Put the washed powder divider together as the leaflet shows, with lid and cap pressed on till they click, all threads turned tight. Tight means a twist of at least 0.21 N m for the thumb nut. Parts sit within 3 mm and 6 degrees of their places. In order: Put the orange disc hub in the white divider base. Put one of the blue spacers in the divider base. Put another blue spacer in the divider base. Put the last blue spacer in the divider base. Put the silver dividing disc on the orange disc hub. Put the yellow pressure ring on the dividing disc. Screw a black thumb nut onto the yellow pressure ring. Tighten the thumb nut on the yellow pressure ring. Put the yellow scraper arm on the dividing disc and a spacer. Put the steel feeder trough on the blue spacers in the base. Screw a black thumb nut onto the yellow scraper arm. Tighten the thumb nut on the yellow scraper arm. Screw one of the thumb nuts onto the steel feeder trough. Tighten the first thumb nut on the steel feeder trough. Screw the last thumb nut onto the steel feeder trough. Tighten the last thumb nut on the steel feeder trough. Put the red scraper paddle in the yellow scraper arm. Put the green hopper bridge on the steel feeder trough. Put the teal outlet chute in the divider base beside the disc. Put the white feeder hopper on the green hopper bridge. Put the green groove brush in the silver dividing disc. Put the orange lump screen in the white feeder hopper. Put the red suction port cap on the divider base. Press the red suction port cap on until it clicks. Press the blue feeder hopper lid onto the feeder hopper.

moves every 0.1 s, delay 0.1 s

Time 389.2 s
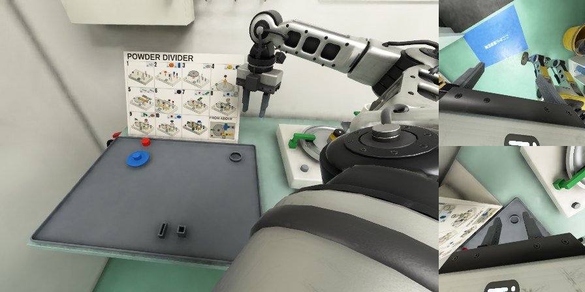C542 R521572367500600500584500445046e579534333 L393559179500600500568500573110e434520122 E453542

R445510502500491501500e455519525
R445511503501490501500
R445510503501490500500
R445510502500490500500
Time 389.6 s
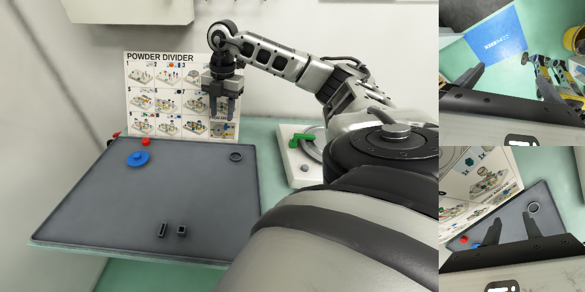C542 R497576368500600500591500458046e558542343 L393559179500600500568500573110e434520122 E453542

R445511502500490501500
R446511502501490501500
R446511502501490500500
R445510502500490500500
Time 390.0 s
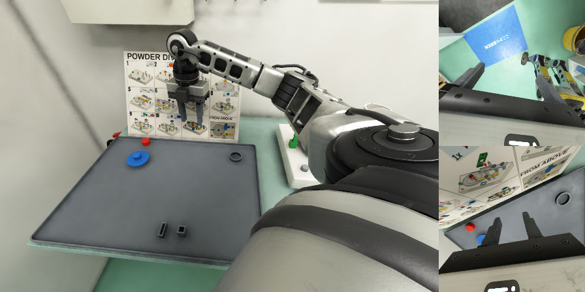C542 R473581369500600500596500472046e535545346 L393559179500600500568500573110e434520122 E453542

R445510502500490501500
R446510502501491501500
R447510503501492501500
R453511503500494501500
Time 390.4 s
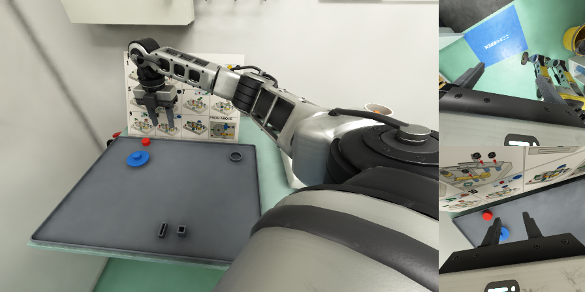C542 R448585370500600500599500486046e511543341 L393559179500600500568500573110e434520122 E453542

R463512502500497500500
R476514502501498500500
R487517502
R495518501
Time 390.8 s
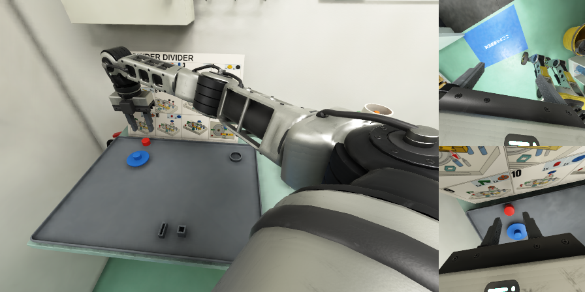C542 R434591370500600500600500492046e496542335 L393559179500600500568500573110e434520122 E453542

R498514500
R500507501
hold
hold
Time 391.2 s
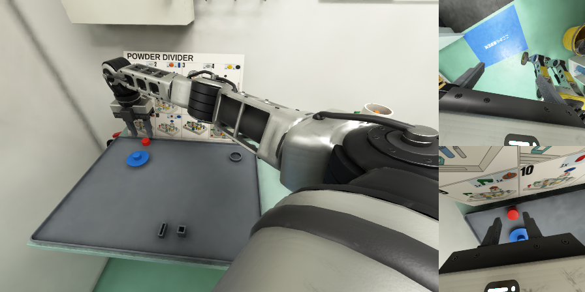C542 R433596371500600500600500492046e496543334 L393559179500600500568500573110e434520122 E453542

R500500500
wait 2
R501506499
R502511498
R502513499
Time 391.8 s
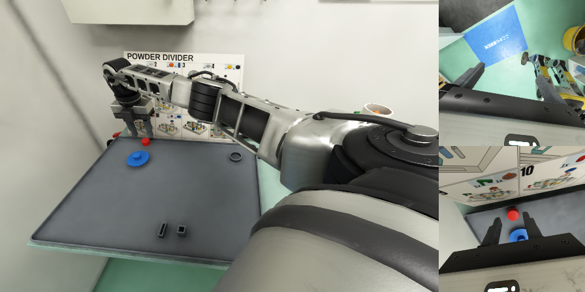C542 R434597370500600500600500491046e497545334 L393559179500600500568500573110e434520122 E453542

R500512500
R500511500
R500509499
R500505500
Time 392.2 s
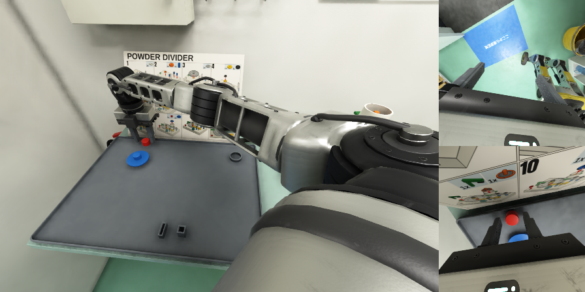C542 R434602370500600500600500491046e497547334 L393559179500600500568500573110e434520122 E453542

R500503500
hold
hold
R500500500500500500468
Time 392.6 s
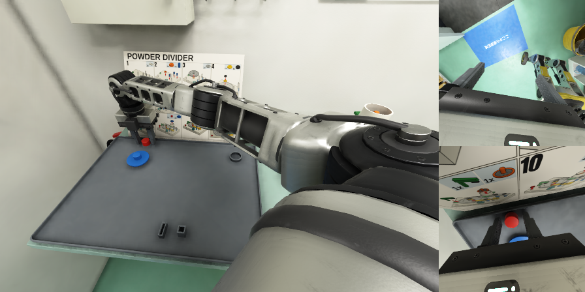C542 R434604370500600500600500491046e496547334 L393559179500600500568500573110e434520122 E453542

hold
hold
hold
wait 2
R500491500
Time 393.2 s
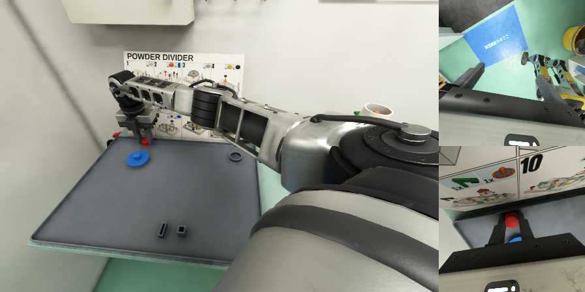C542 R434604370500600500600500491027e496547334 L393559179500600500568500573110e434520122 E453542

R502482500
R508480498
R515484495499500500500
R527488491
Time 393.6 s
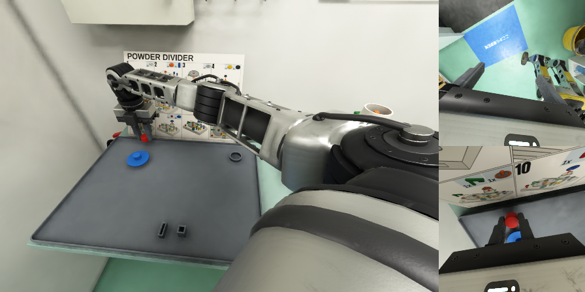C542 R436597369500600500600500492027e502546337 L393559179500600500568500573110e434520122 E453542

R538491488
R546493486
R549494484e555511510
R551494483e554508506
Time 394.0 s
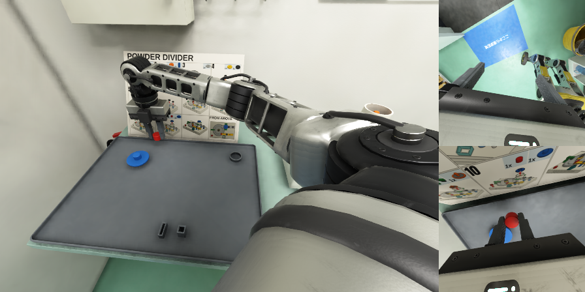C542 R453593364499600500600501492027e525550344 L393559179500600500568500573110e434520122 E453542

R551494483e553501503
R550494483
R550494484
R550493484
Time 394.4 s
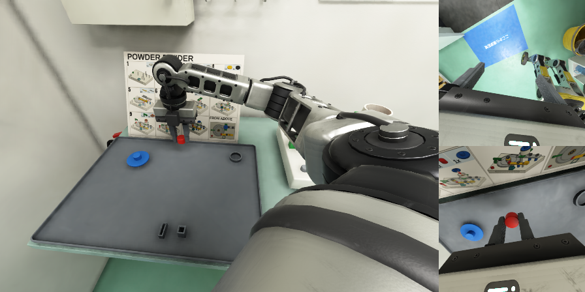C542 R473591357500600500600501492027e542550345 L393559179500600500568500573110e434520122 E453542

R551493484
R551494484
R550494483
R550493484
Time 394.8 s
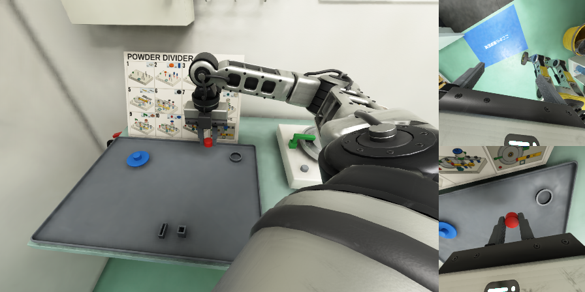C542 R498588349500600500600500492027e571541338 L393559179500600500568500573110e434520122 E453542

R550493484
R550494484
R550494484e542462457
R550493484e538462450
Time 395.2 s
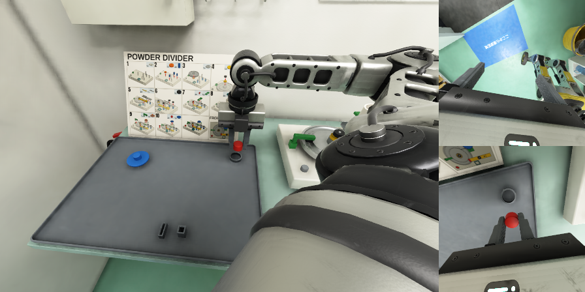C542 R520585342500600500600500492027e592524322 L393559179500600500568500573110e434520122 E453542

R550493484e532465445
R550493484e527469441
R549493485e521476440
R545494486e515483444
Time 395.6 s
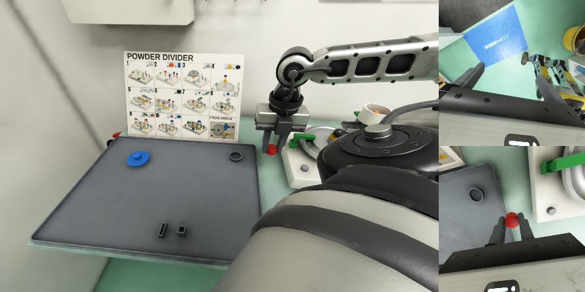C542 R541582335499600500600501492027e604511296 L393559179500600500568500573110e434520122 E453542

R540496487e509490451
R531500491
R521505494
R513511497
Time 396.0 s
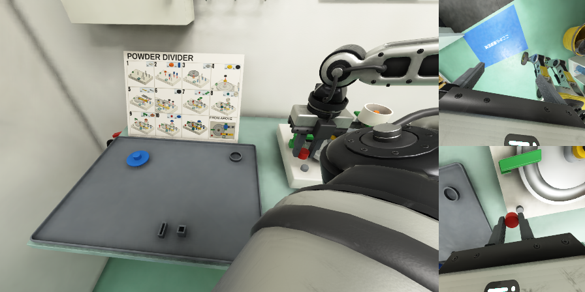C542 R557581330499600500600501492027e606508280 L393559179500600500568500573110e434520122 E453542

R506515498
R503513499
R501508500
R500504500
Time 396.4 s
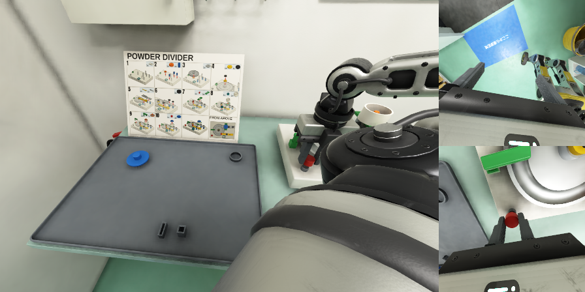C542 R560586329500600499600500492027e606508279 L393559179500600500568500573110e434520122 E453542

hold
hold
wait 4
R500501501
R500503501
